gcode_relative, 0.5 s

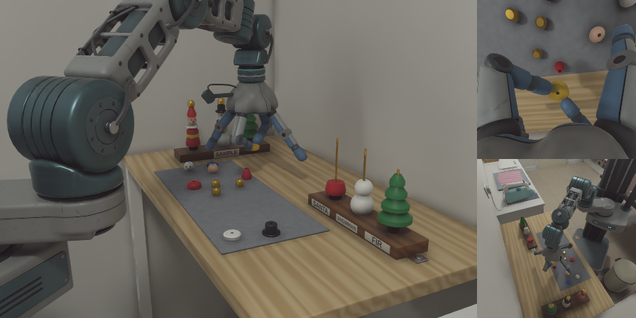R 645 -157 64, 1 0 -100, 100 -4 1, 24, tips 0 -22 127, 110 0 149, 0 22 127, -115 0 146. Camera -289 -586 370, 85 43 -30, 44 -90 -2

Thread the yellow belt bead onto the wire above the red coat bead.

G91 G1 X-42.9 Y-101.5 Z50.2 A0.0 B0.1 C4.4 S9.3
M100 (index) -0.9 0.0 -0.2
